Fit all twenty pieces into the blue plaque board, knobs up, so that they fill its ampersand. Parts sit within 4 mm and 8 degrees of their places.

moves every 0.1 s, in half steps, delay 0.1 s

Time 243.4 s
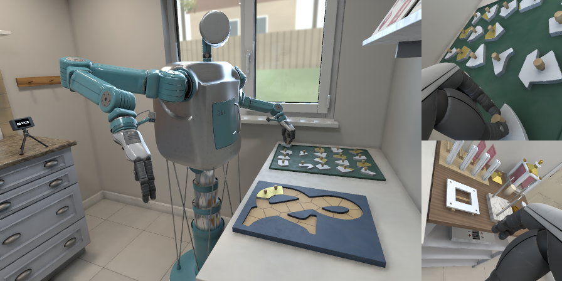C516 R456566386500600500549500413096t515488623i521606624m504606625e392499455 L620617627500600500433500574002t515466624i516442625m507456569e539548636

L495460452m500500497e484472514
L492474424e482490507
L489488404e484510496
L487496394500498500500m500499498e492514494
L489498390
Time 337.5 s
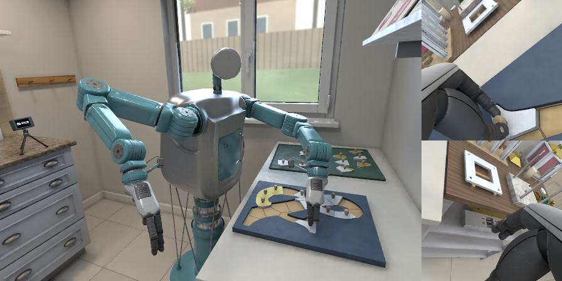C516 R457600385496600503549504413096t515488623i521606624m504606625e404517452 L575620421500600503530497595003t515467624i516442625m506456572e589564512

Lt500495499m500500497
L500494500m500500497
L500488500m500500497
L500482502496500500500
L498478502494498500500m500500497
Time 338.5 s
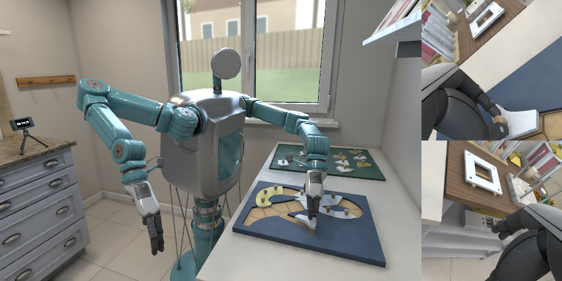C516 R457600385496600503549504413096t515488623i521606624m504606625e404517452 L575614421500600500528500596003t515467624i516442625m506456565e592562515

hold
L500508498504496502500
L500514496508494502500
L500514496506494502500
L500512498
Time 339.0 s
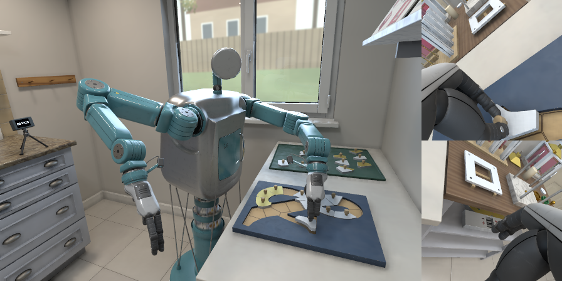C516 R457600385496600503549504413096t515488623i521606624m504606625e404517452 L575616421499600504525497597003t515467624i516442625m506456565e591562513

L500510500
L500510500
L500510498500502500500
L500510496
L500508496500502500500
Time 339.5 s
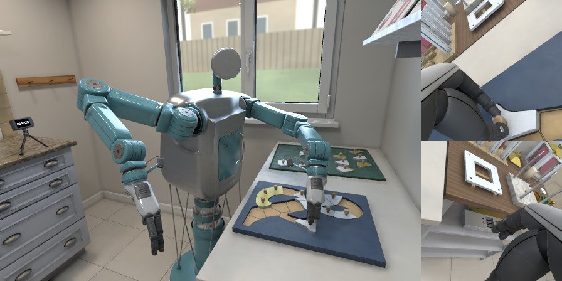C516 R457600385496600503549504413096t515488623i521606624m504606625e404517452 L575619421499600504525496597003t515467624i516442625m506456565e589563513

L500506498
L500504500
hold
Lt501494498i500504499m500499499
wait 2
L500496500
L500490500500502498500
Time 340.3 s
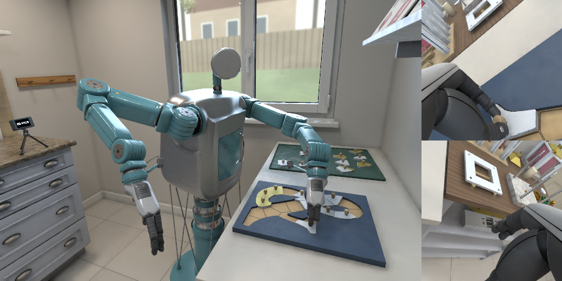C516 R457600385496600503549504413096t515488623i521606624m504606625e404517452 L575620420499600504526496597003t515466624i516442625m506455564e589564512

L500482500
L500478500
L500480498
L500486498e502488500
Le502490500
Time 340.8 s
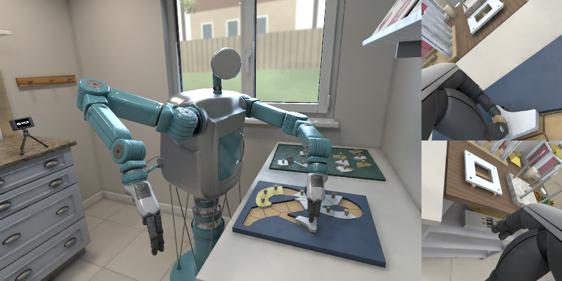C516 R457600385496600503549504413096t515488623i521606624m504606625e404517452 L575616420500600504526496596003t515466624i516442625m506455564e589562512

hold
hold
L500502504496500504500
L500506506492500506500
L502508506490500506500
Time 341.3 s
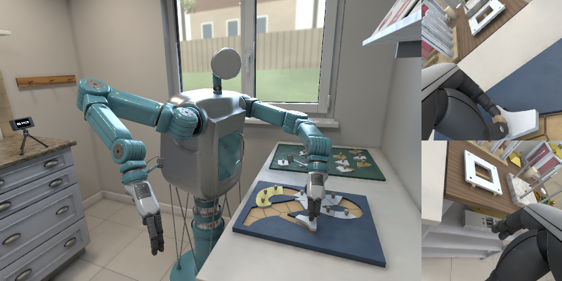C516 R457600385496600503549504413096t515488623i521606624m504606625e404517452 L575615420499600503527498596003t515466624i516442625m506455564e590561513

L502508506492500504500
L500508504494500502500
L500508500
L500508500
L500510500
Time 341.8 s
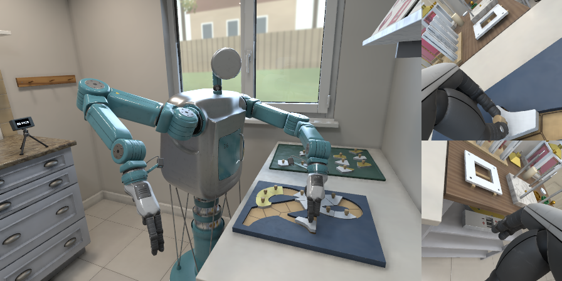C516 R457600385496600503549504413096t515488623i521606624m504606625e404517452 L575617421495600497526505596003t515466624i516442625m506455564e593564516

L500510498
L498510496500502500500
L500508496
L500506496500502500500
L500504498
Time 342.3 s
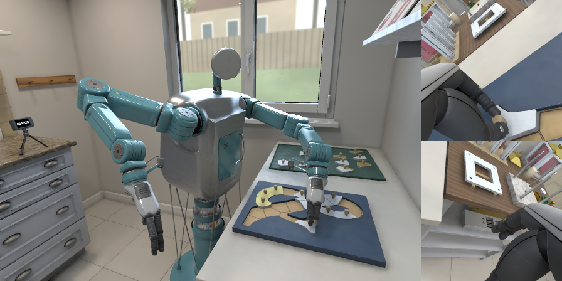C516 R457600385496600503549504413096t515488623i521606624m504606625e404517452 L575620420495600497527504596003t515466624i516442625m506455564e591566516

hold
hold
L500502500502500498500t500498499i500503499
L500502500504500494500t500499500i500500501
L500502500506500494500t500501500i500499500
L500500500504500494500t500502500i500498499
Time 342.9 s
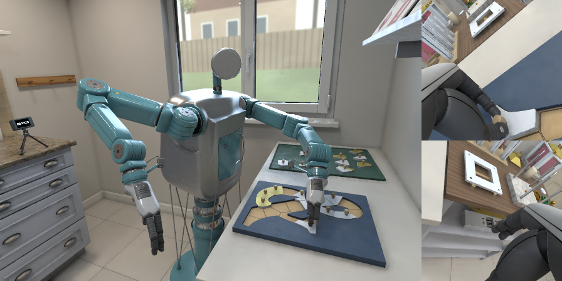C516 R457600385496600503549504413096t515488623i521606624m504606625e404517452 L575620420497600498528503596004t515466623i516441626m506455564e591565515

L500494500502500496500t500502500
L500486500
L500476500i499498500m500500502
L502468504i499497501m500499504
L507468518500498500500t500501501m500501506
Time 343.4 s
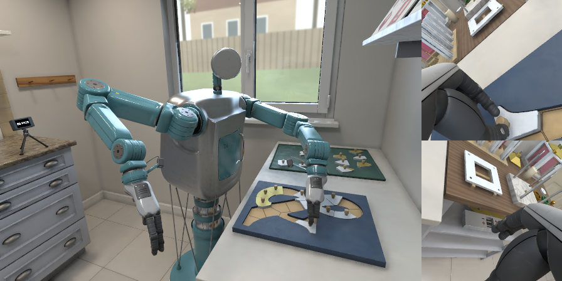C516 R457600385496600503549504413096t515488623i521606624m504606625e404517452 L575617420500600500528500596007t515468624i516439625m506455564e591563514

L511472536500494500500m500500504e535478533
L522482561500492500500e550482559
L528492583500490502500t500501500m500500502e556490578
L533498597500488502500m500500502
L535498605502486500500m500500502
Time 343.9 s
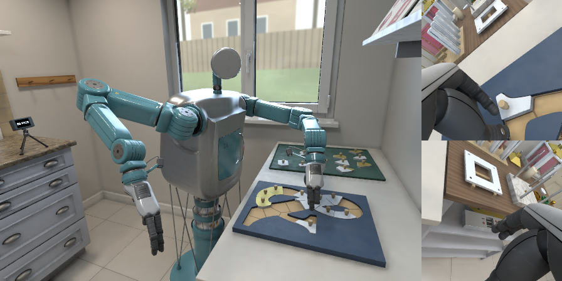C516 R457600385496600503549504413096t515488623i521606624m504606625e404517452 L580611433500600500522500597009t515470624i515436626m506455570e601559526

L535500607502486500500m500500502
L535500607502488500500
L537502609502488502500m500500502e525492609
L537502607502486502500
L537500607502486500500m500501501
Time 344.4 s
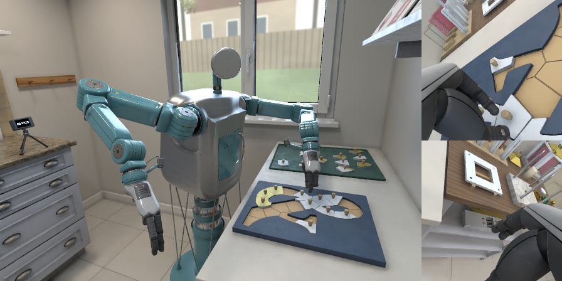C516 R457600385496600503549504413096t515488623i521606624m504606625e404517452 L589611462500600500510500599010t515470624i515436626m507456573e612558555

L535500607500488500500
L535500607500488500500
L537502607502486500500
L537502607502486502500e469480609
L535500607502486502500
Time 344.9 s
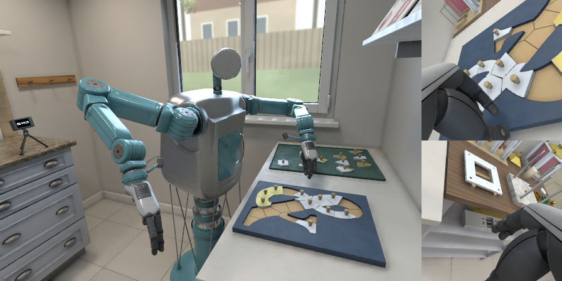C516 R457600385496600503549504413096t515488623i521606624m504606625e404517452 L599611491500600500497501600009t515470624i515436626m507457574e610556586

L535500605502488500500
L535502607502488500500
L537500607500486500500
L537500607500486500500
L537500605500486500500
